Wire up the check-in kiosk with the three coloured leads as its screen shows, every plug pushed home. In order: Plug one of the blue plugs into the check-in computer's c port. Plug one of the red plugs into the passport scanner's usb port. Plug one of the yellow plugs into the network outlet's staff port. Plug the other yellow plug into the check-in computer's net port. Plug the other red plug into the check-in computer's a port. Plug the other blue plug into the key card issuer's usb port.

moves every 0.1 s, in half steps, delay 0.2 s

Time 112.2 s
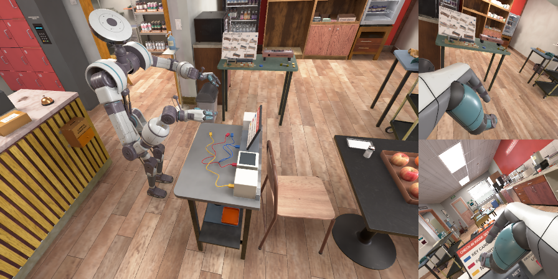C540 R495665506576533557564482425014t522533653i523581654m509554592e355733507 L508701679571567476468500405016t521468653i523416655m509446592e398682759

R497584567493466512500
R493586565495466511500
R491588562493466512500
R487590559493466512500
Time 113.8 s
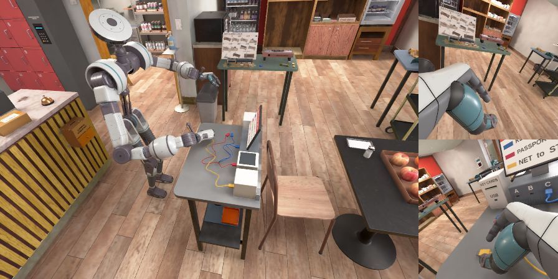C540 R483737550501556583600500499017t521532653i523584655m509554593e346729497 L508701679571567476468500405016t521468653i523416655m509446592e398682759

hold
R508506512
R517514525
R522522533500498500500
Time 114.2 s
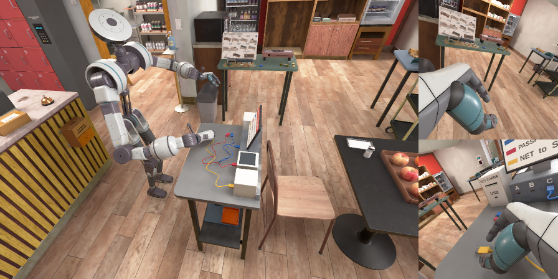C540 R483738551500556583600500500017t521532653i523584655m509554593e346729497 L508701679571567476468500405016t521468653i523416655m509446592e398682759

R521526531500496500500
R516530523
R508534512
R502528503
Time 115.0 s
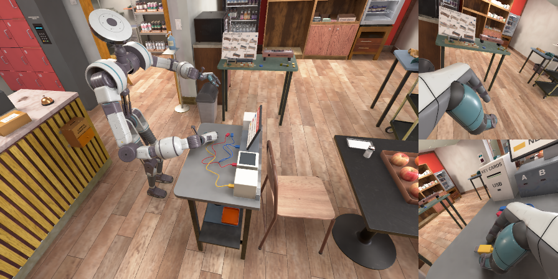C540 R488748558498556583600500502017t523532653i523584655m509554593e351732503 L508701679571567476468500405016t521468653i523416655m509446592e398682759

hold
Rt497501500i500499500
R499504503t497504500i500496500
R501502504
R501502504t497504500i500496500
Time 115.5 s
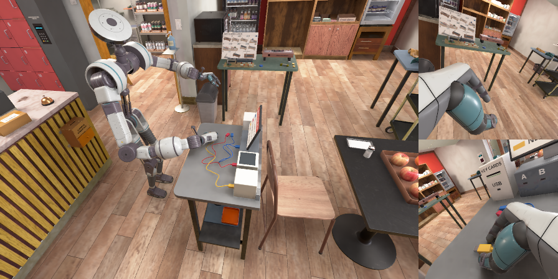C540 R488748558498556583600500502016t524532653i523583655m509554593e351732503 L508701679571567476468500405016t521468653i523416655m509446592e398682759

Rt497504500i500496500
Rt497504500i500496500
Rt497504500i500496500
Rt497505500i500496500
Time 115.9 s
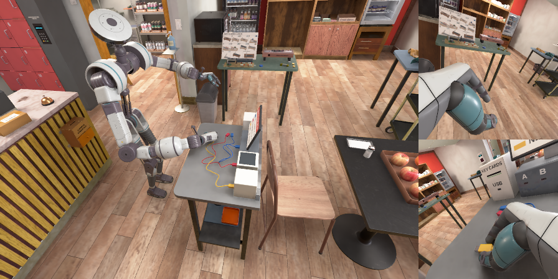C540 R488748558498556583600500502010t524536653i523578655m509554593e351732504 L508701679571567476468500405016t521468653i523416655m509446592e398682759

Rt497506499i500495500
Rt497504499i500498499
R500500500t498508497i501493497m500500497
R501484497500506500500t498513496i502488496m500499496
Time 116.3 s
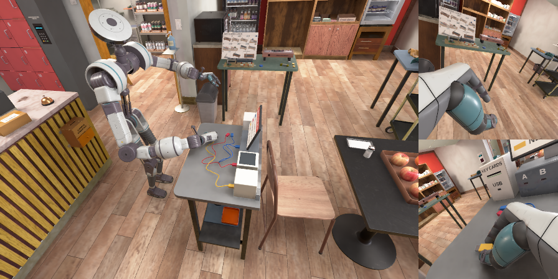C540 R488748558498556583600500502006t524538654i524575655m509554593e351732504 L508701679571567476468500405016t521468653i523416655m509446592e398682759

R502464492500512500500t499514496i502487496e487504502
R503454483500522500500t500509498i501491498m500500496e478506503
R506456477502532499500t501505499i501495499m500500496e467508505
R509464470502538499500t502506498i501494498m500500496e465512512
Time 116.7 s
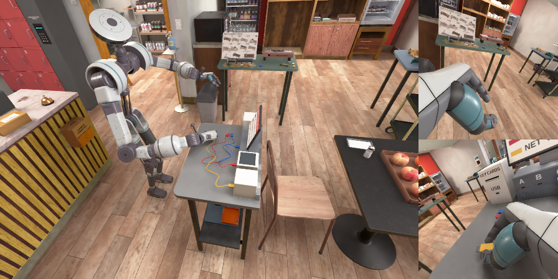C540 R489743557503556583600501496004t522540653i524575655m509554589e350732503 L508701679571567476468500405016t521468653i523416655m509446592e398682759

R511470466502540499500t502507498i501492498m500500496e468518524
R511476466501538502500t501509497i501491497m500500496e474524537
R514480467501538502500t501511497i501490497m500500496e480528550
R515484465500540500500t502512497i502488496m500500496
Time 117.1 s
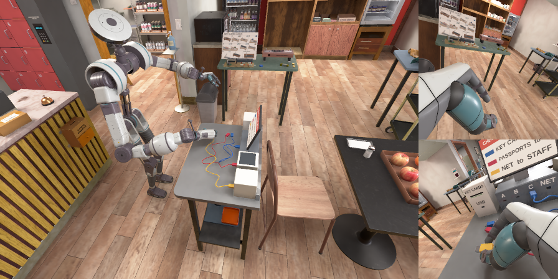C540 R492736550526555579595500469005t523539653i524575655m509554584e343734506 L508701679571567476468500405016t521468653i523416655m509446592e398682759

R515486465500540500500t502513497i502487496m500501497
R514488464500540500500
R516490463500540500500m500501499
R517492464501540502500t502513496e511522580
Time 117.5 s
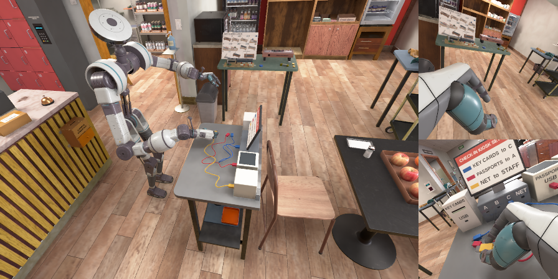C540 R496732542546555570583501444005t523540653i524574655m509555579e340740517 L508701679571567476468500405016t521468653i523416655m509446592e398682759

R518494466501540502500e512512553
R519496463500540500500e510506529
R519498463500540500500e513502520
R519498463501540502500e520500515
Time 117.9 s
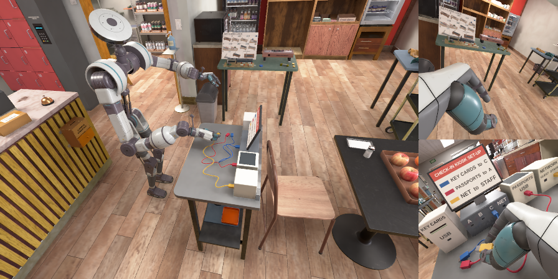C540 R500730534564554554564502423005t523540653i524575655m509555579e342744531 L508701679571567476468500405016t521468653i523416655m509446592e398682759

R520498465501540502500e525498512
R521500464500540500500e530498509
R522502465500540500500e536496502
R524504464499540503500e541492496
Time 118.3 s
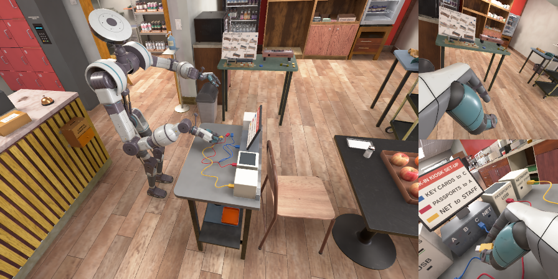C540 R504729525577554534539503408005t523540653i524575655m509555579e345744534 L508701679571567476468500405016t521468653i523416655m509446592e398682759

R524502464499540503500e547486490
R524504464501540502500e551482482
R526508463501540502500e554480476
R526510463501538502500e559476472
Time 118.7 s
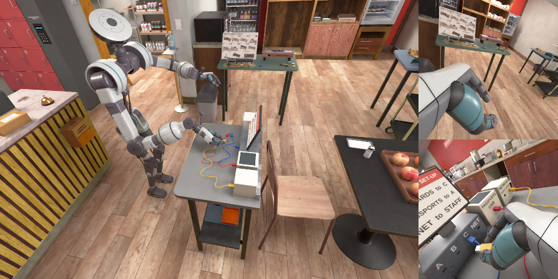C540 R509729516583554511512503401005t523540653i524575655m509555579e353743533 L508701679571567476468500405016t521468653i523416655m509446592e398682759

R526508463501538502500e560472471
R524510467501534502500e559470477
R523512473499528503500e554474483
R519516478499520503500e538482491
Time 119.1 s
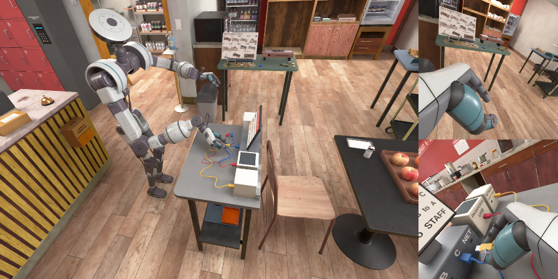C540 R514731507583554489484504401005t523540653i524575655m509555579e364738528 L508701679571567476468500405016t521468653i523416655m509446592e398682759

R515520480t503511497i502490496
R510510486500504500500t503506499i501494498
Rt501505499i500495499
hold
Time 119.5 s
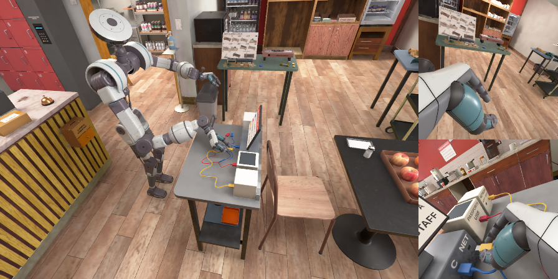C540 R518735502581555479472504404005t524540653i524575654m509555579e373734525 L508701679571567476468500405016t521468653i523416655m509446592e398682759

Rm500500501
hold
R503500501
R512498497500498500500
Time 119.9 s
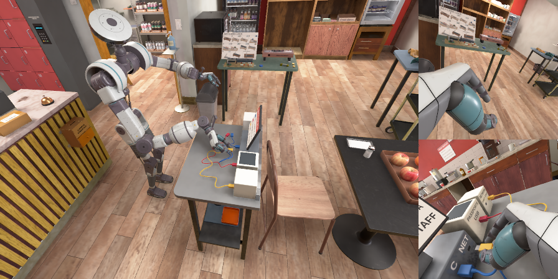C540 R518735502581555478472504404006t524539653i524576655m509555579e373734525 L508701679571567476468500405016t521468653i523416655m509446592e398682759

R522496493498498501500
R523498491498498501500
R522502493498498501500
R514506493
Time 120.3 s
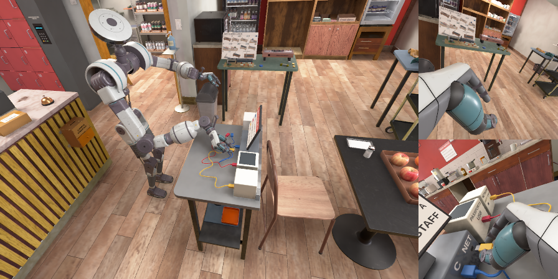C540 R521734501581555479473503404006t524539653i524576655m509555580e375733525 L508701679571567476468500405016t521468653i523416655m509446592e398682759

R510506493
R507508493
R507506493
R508504494
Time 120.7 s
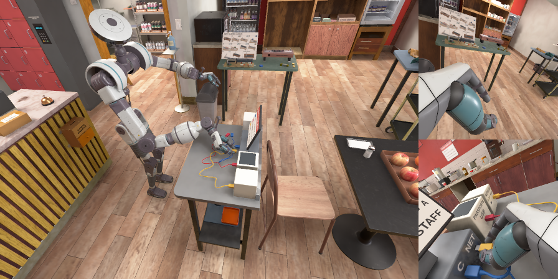C540 R524736499581555479473503404006t524539653i524576655m509555580e377731525 L508701679571567476468500405016t521468653i523416655m509446592e398682759

R508502497
hold
hold
hold
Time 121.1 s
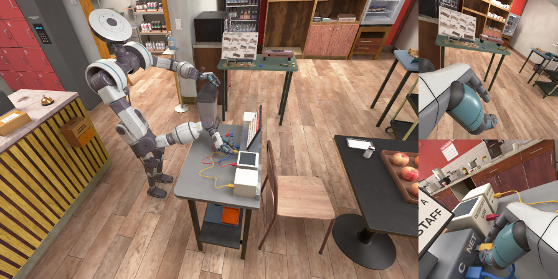C540 R525736498581555479473503404006t524539653i524576655m509555580e378731525 L508701679571567476468500405016t521468653i523416655m509446592e398682759

R504500499t500507498i501492497
R507500500502500499500i501491497m500500499
R510500500t501510498i502489497e511494498
R509502499504502499500t501509498i501491498e511494498
R509502496504502499500t502510498i502490498
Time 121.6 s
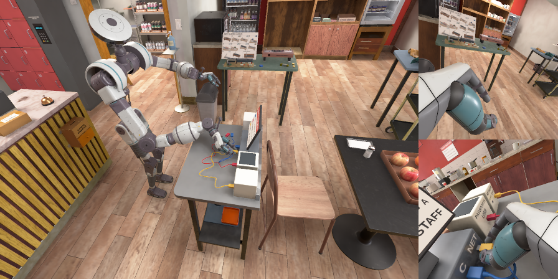C540 R526736498581555479473503404006t524539653i524575655m509555580e379731526 L508701679571567476468500405016t521468653i523416655m509446592e398682759

R511502498504502499500i501490497
Rt503512497i502488496
Rt501509498i501491497
Rt501511497i501489496
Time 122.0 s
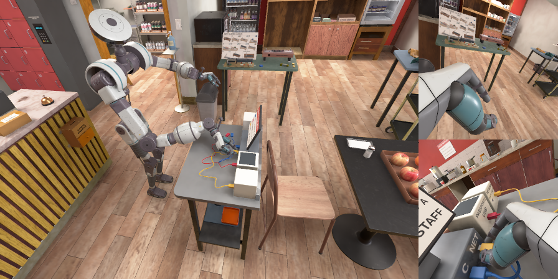C540 R527736498581555480472506404005t524540653i524575655m509555579e381730526 L508701679571567476468500405016t521468653i523416655m509446592e398682759

Rt501513496i502487496
Rt501510497i501489497m500501499
R503500498t501508498i501491498
R505500497t501509498i501489497
R508500497t502511497i502487496e506492491
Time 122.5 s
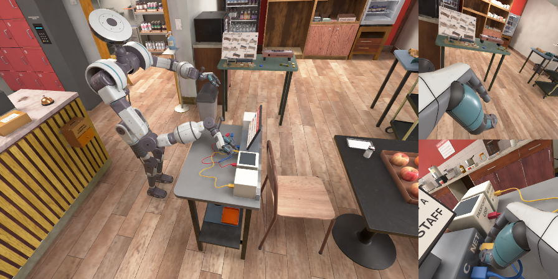C540 R528736498581555480472506404005t524540653i524575655m509556579e381730526 L508701679571567476468500405016t521468653i523416655m509446592e398682759

R511500498t502513496i502485495m500500501e509490484
R512502497t503515495i503484494e508490487
R512508497t503517495i503482494e508494494
R514502495t503520494i503481493e509490492
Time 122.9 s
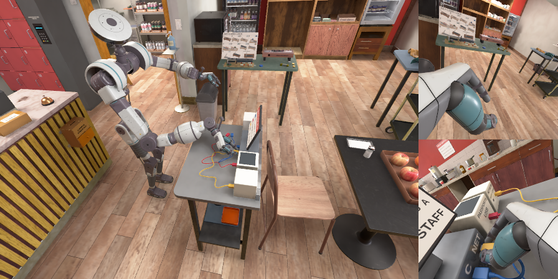C540 R529736497581555480472506404005t523540653i524575655m509556578e382728524 L508701679571567476468500405016t521468653i523416655m509446592e398682759

R514502495e510488486
R515502497t504519494e512490489
R515506497e512492497
R515506497
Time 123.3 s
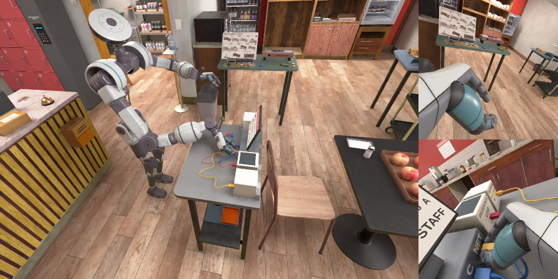C540 R530736497581555480472506404005t522540653i524575655m509556579e383727522 L507701679571567476468500405016t521468653i523416655m509446592e398682759

R515504497t502519494
hold
hold
hold
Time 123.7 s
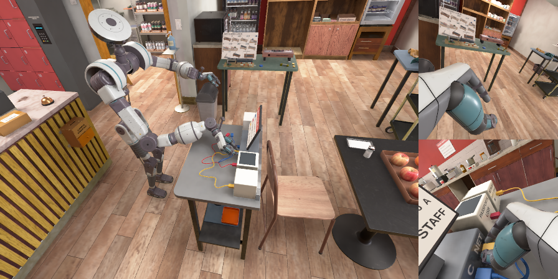C540 R530736497581555480472506404004t521541653i524575655m509556579e384726521 L507701679571567476468500405016t521468653i523416655m509446592e398682759

R506504498
R501500502
R501500502
hold
